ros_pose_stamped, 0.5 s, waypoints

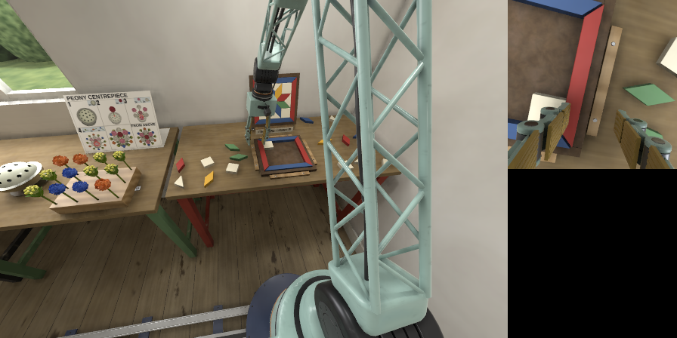R 771 89 81, 0 9 -100, -9 99 9, 68. Base. Camera 58 199 653, 66 -9 -75, -13 -99 0
pose: {position: {x: 0.7707, y: 0.0888, z: 0.0810}, orientation: {x: -0.043, y: 0.998, z: 0.046, w: 0.002}}
gripper: {position: 0.0678}
base: {forward: 0.0000, left: 0.0000, turn_left: 0.000}

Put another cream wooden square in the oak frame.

pose: {position: {x: 0.7256, y: 0.2791, z: 0.0788}, orientation: {x: -0.161, y: 0.987, z: 0.013, w: 0.003}}
base: {forward: 0.0001, left: -0.0002, turn_left: 0.000}
